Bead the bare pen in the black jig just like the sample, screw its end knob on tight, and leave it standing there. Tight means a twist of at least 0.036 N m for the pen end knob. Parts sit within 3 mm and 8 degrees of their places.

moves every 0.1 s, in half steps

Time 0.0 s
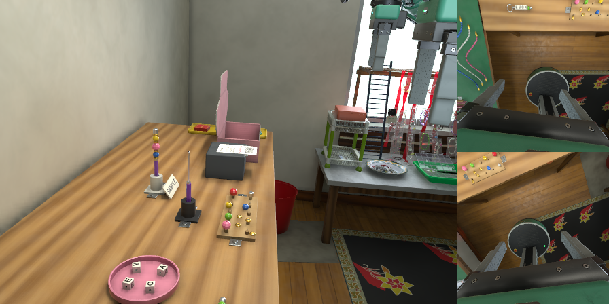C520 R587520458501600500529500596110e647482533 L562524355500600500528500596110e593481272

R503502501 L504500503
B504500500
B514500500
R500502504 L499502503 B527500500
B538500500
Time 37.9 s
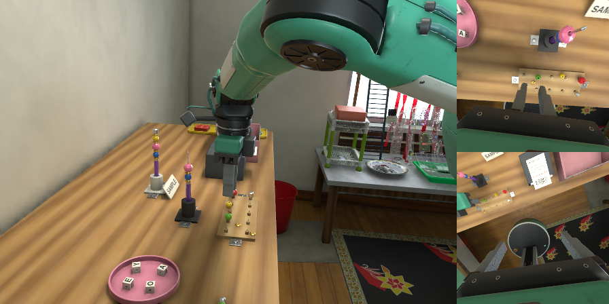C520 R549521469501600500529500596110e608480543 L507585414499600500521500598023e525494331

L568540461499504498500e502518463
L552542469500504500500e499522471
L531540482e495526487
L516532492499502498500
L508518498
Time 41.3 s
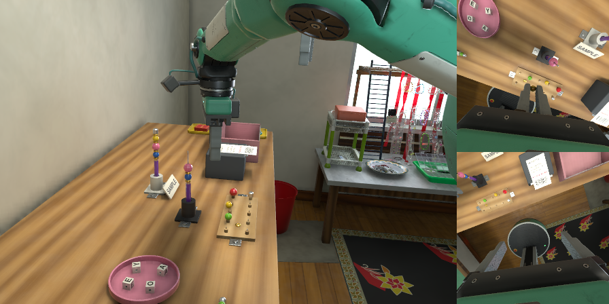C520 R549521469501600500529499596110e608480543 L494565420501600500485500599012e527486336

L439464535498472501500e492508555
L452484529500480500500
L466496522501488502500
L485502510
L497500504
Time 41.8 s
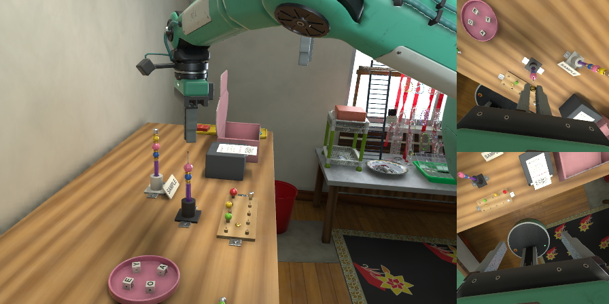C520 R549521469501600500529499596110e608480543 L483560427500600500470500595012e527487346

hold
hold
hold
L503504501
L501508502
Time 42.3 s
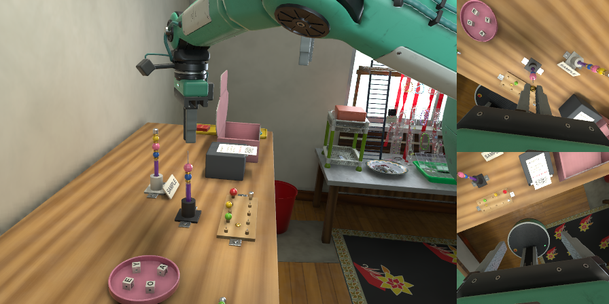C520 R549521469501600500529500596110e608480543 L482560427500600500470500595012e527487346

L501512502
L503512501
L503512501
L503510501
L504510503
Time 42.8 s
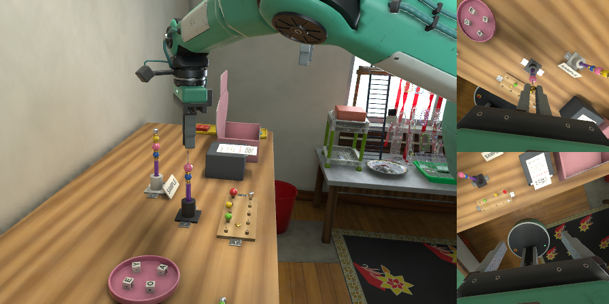C520 R549521469501600500529500596110e608480543 L482563427500600500470500595012e526489346

L504510503
L503510501
L503510501
L504510500
L504510500
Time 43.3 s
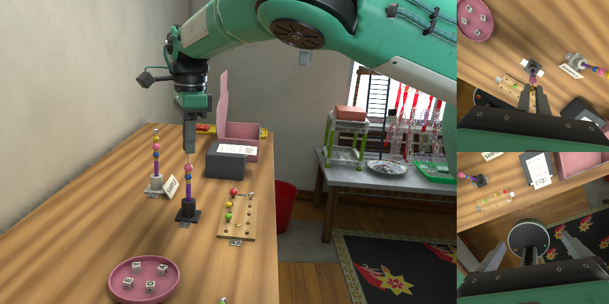C520 R549521469501600500529500596110e608480543 L482566427500600500470500595012e525490346

L503506501
hold
hold
hold
L505512502
L505524502e493520508
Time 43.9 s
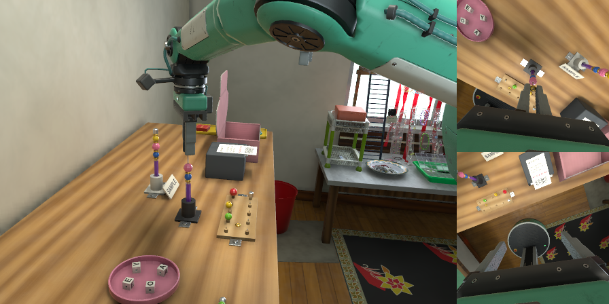C520 R549521469501600500529500596110e608480543 L482567427500600500470500595012e525491346

L503528501
L503522501
hold
L503504501
hold
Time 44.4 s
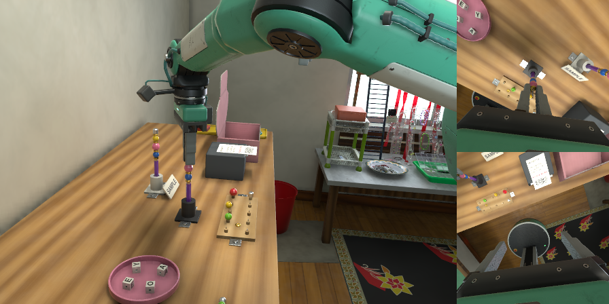C520 R549521469501600500529500596110e608480543 L482572427500600500470500595012e525492347

hold
hold
L503498501500500500514
hold
hold
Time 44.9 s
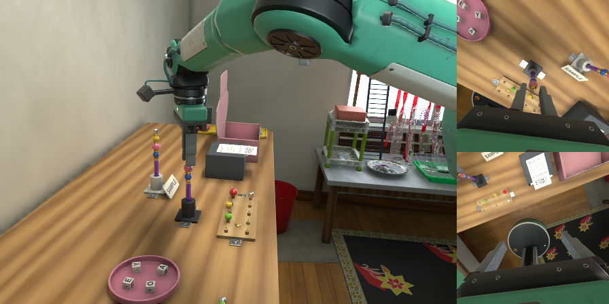C520 R549521469501600500529500596110e608480543 L482572427500600500470500595026e525492347

hold
hold
hold
L521500507500494500500
L538502512500486500500
L552512519500476500500
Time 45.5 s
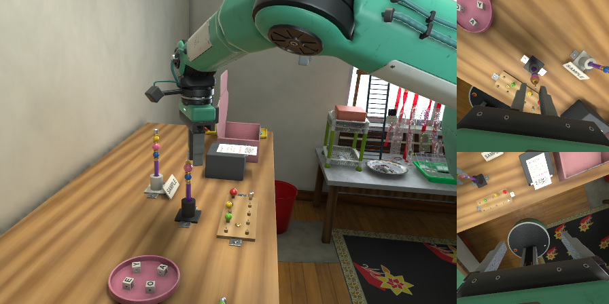C520 R549521469501600500529500596110e608480543 L487573428500600500463500593026e525491347

L558524522500468500500
L559542524500464500500e497508521
L553554525500464500500e496514527
L549560522500466500500e493522526
L544560520499466498500e492526529
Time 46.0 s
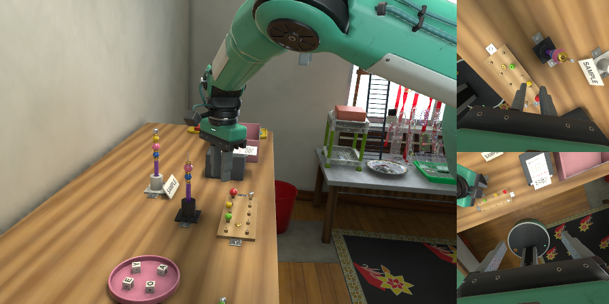C520 R549521469501600500529500596110e608480543 L500584434500600500438500579026e525491352

L535554516500466500500e492528524
L527546513500466500500e494526519
L517536507500474500500
L509528504500484500500
L504516503500492500500
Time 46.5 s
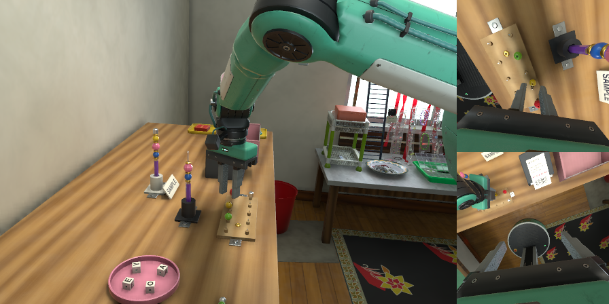C520 R549521469501600500529500596110e608480543 L505595436500600500420500560026e525494357

hold
hold
hold
L504516498
L504532498
L502536499
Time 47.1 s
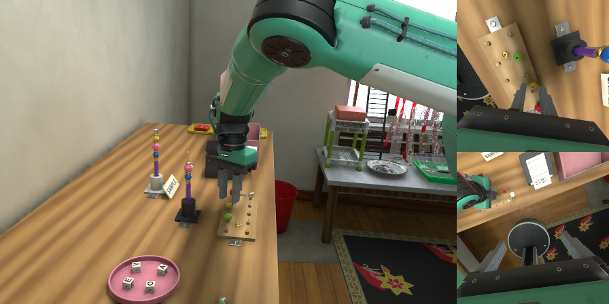C520 R549521469501600500529500596110e608480543 L505599436500600500420501559026e524497358

L501528502
L503516501
hold
hold
hold
L503500501501500502484
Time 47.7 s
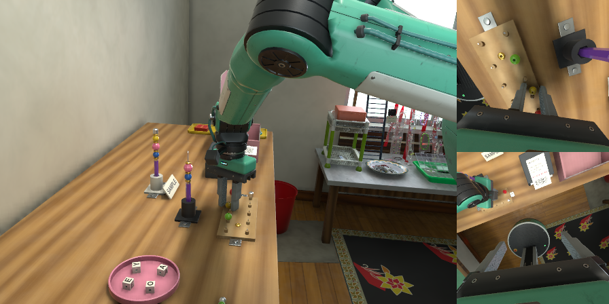C520 R549521469501600500529500596110e608480543 L505603436500600500420501559026e523499359

hold
hold
hold
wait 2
L503482501
L503460501e502490490
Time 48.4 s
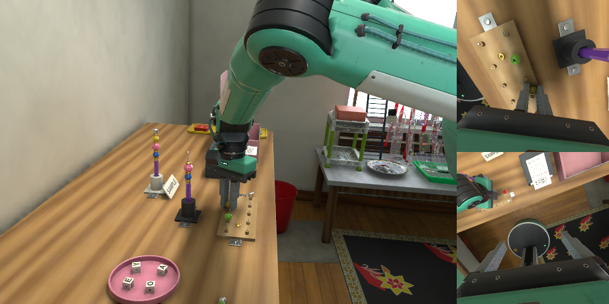C520 R549521469501600500529500596110e608480543 L505603436500600500420500559014e524498358

L497436499500506500500e504480485
L491422496499514498500e504478478
L480414492500522500500e504480473
L471414488500528500500e503484471
L463414485500530500500
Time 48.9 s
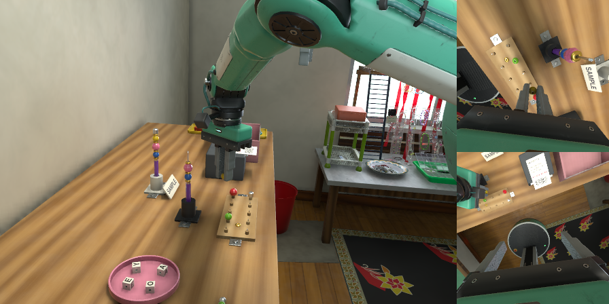C520 R549521469501600500529500596110e608480543 L501582434500600500429500571014e526489352

L461414486500530500500
L458420483500530500500
L455426482498530501500e501498488
L453444481498530501500e499504494
L455464482500528500500
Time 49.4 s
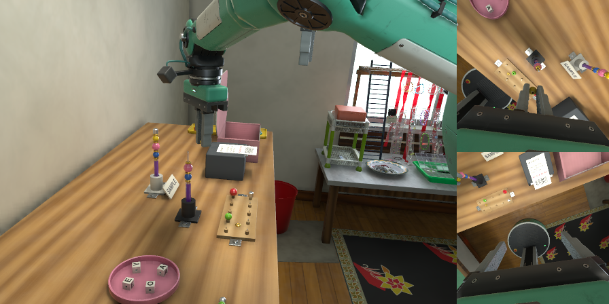C520 R549521469501600500529500596110e608480543 L488561429500600500452500587014e527485347

L462486483500518500500
L471496488501508502500
L487500496
hold
L504500503498500501500
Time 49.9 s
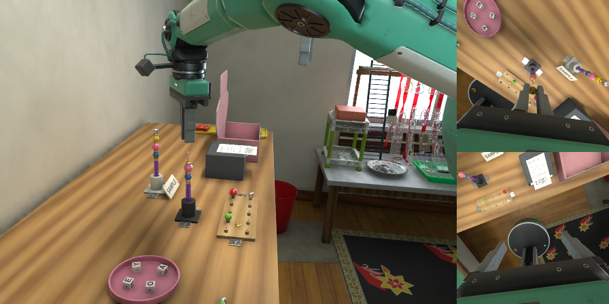C520 R549521469501600500529500596110e608480543 L482560426500600501459499591014e527487345

hold
hold
L503504501
L503508501
L504512503
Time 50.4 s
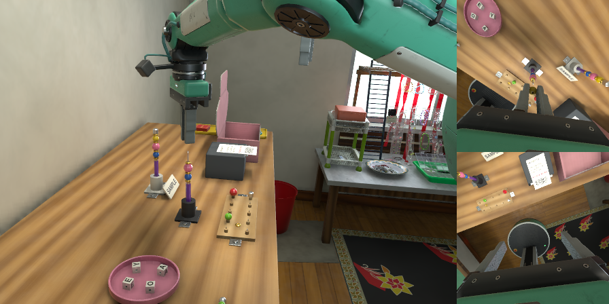C520 R549521469501600500529500596110e608480543 L482560426500600500459500591014e527487346

L504512503
L503510501
L503510501
L503510501
L503510501
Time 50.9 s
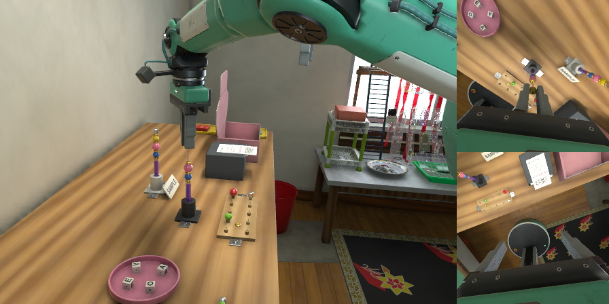C520 R549521469501600500529500596110e608480543 L482563426500600500459500591014e526489346

L503510501
L504510503
L504510503
L503510501
hold
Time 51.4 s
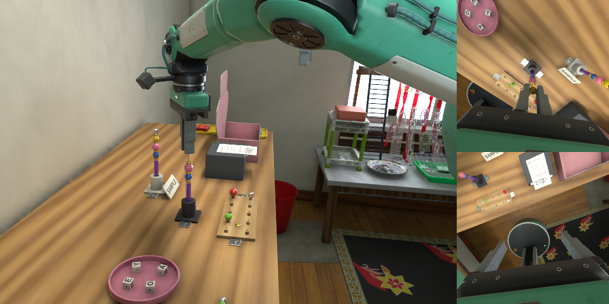C520 R549521469501600500529500596110e608480543 L482566427500600500459500591014e525490346

hold
hold
L505510502e495514507
L505520502e495516507
L504522503
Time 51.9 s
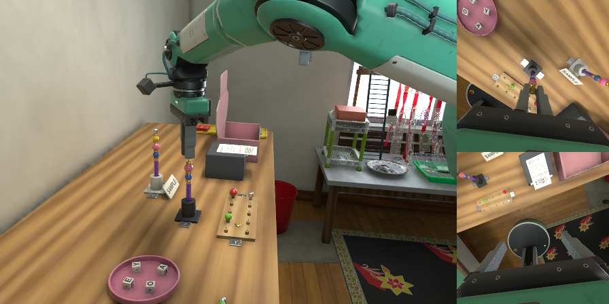C520 R549521469501600500529500596110e608480543 L482569427500600500459500591014e525490347

L503516501
L503510501
hold
hold
hold
L503498501500500500511
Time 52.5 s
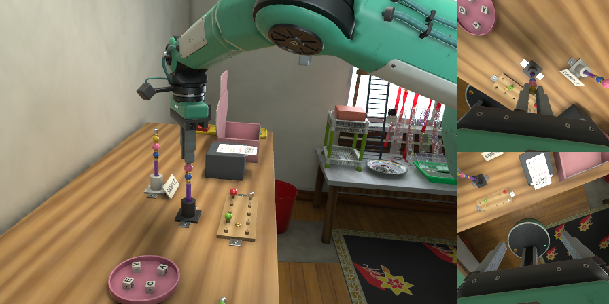C520 R549521469501600500529500596110e608480543 L482571427500600500459500591014e525491347

hold
hold
hold
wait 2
L520500508500506500500
L539504514500512500500
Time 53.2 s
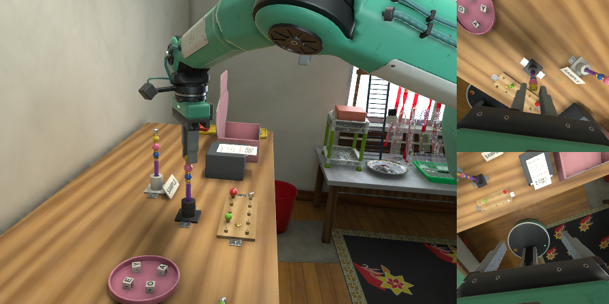C520 R549521469501600500529499596110e608480543 L483571427500600500461500592025e525491347

L557516507500520500500
L568530493500526500497
L571544476500528500500e496514466
L567554464500530500500e496518462
L565558460500530500500e495526460
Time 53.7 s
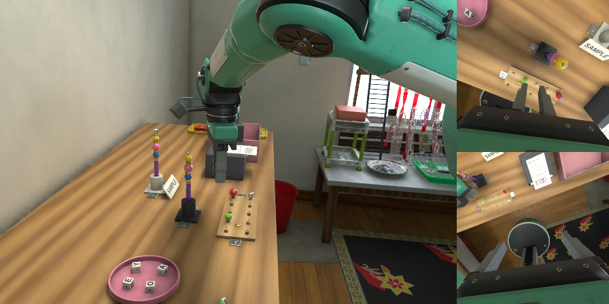C520 R549521469501600500529500596110e608480543 L501581422500600500486500599022e525491340

L562558462500530500500e494532461
L547554469499528498500e493532472
L536550477499528498500
L523542488500522500500
L513532495500514500500
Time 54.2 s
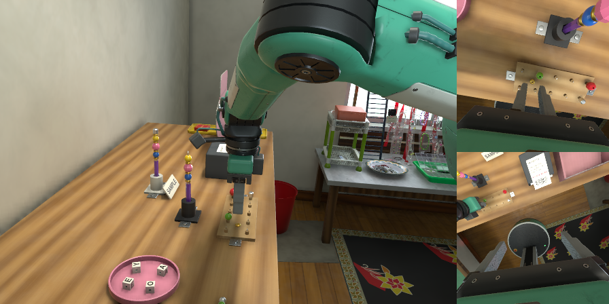C520 R549521469501600500529500596110e608480543 L510594416500600500508500600022e524497334

L506516499
hold
hold
L501518502
L501536502
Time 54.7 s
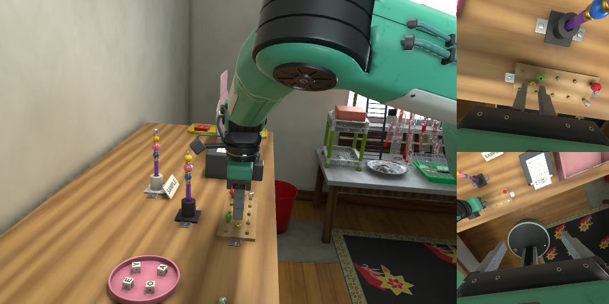C520 R549521469501600500529500596110e608480543 L510598416500600500511500599022e523499334

L501540502
L501530502
L503516501e496512506
Le498506501
hold
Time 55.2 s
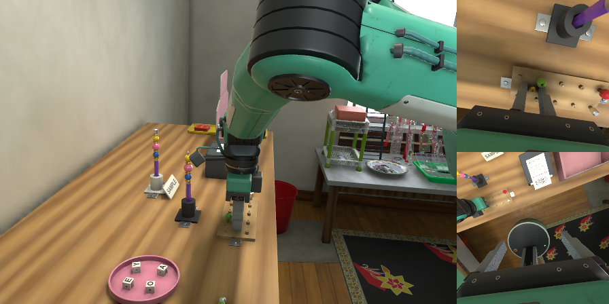C520 R549521469501600500529500596110e608480543 L510603416500600500511500599022e522502336

hold
L503500501500500500486
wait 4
L503500501500500500497
L503500501500500500497
L503500501500500500504
hold
hold
hold
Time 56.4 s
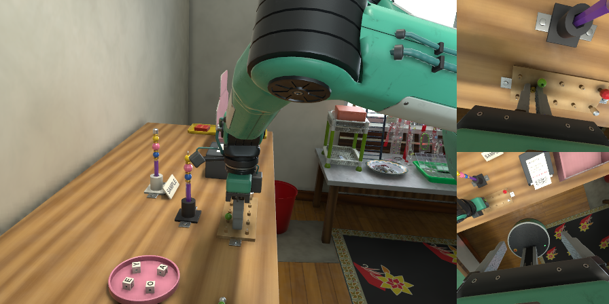C520 R549521469501600500529500596110e608480543 L510603416501600500511500599011e522502336

L503480501
L501458502
L494434505
L487420509e509472491
L472412512
